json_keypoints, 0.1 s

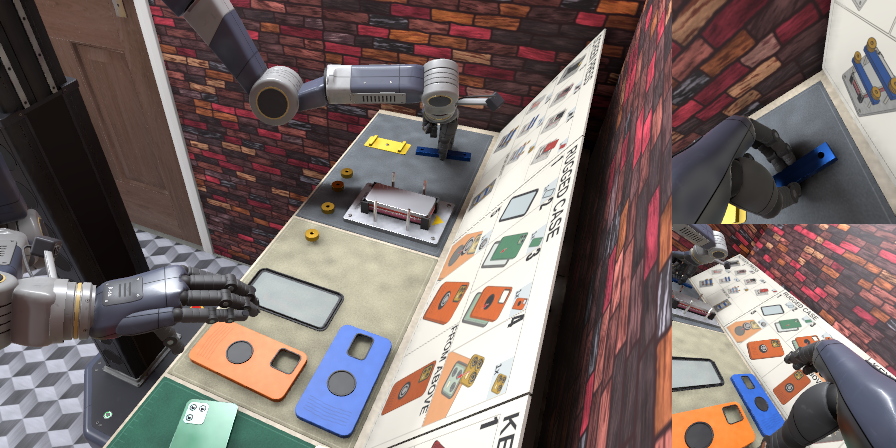R 436 -225 143, 40 36 -85, 63 56 53, 96, tips 15 -12 123, 21 106 124, 4 106 125, -13 107 122, -28 104 102. L 548 449 15, 0 0 -100, 16 -99 0, 19, tips 15 -29 124, 24 -63 125, 6 -62 125, -10 -40 65, -21 -39 59. Base. Camera 755 -508 635, -34 67 -66, 91 42 -3
{"right": {"points": [387.9, -268.2, 244.7, 399.1, -258.2, 112.3, 472.1, -192.7, 174.2], "thumb": [15.0, -12.0, 123.1], "index": [21.1, 105.7, 124.2], "middle": [4.0, 106.3, 125.3], "ring": [-12.5, 106.7, 121.6], "little": [-28.1, 104.4, 102.2]}, "left": {"points": [547.9, 449.6, 134.9, 551.4, 430.0, 15.0, 545.2, 468.4, 14.9], "thumb": [15.3, -28.6, 124.4], "index": [23.8, -62.6, 125.4], "middle": [6.1, -62.2, 125.4], "ring": [-9.7, -40.2, 65.5], "little": [-20.8, -38.8, 59.3]}, "base": [0.0, 0.0, 0.000]}

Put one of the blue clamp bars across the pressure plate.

{"right": {"points": [387.8, -268.1, 244.8, 399.0, -258.1, 112.4, 472.0, -192.6, 174.2]}, "left": {"points": [547.5, 449.3, 135.2, 549.8, 437.6, 15.2, 546.1, 460.3, 15.1], "thumb": [16.3, -40.7, 121.5], "index": [22.9, -57.8, 124.4], "middle": [6.1, -56.5, 123.4], "ring": [-9.7, -40.2, 62.5], "little": [-20.7, -38.8, 56.6]}}
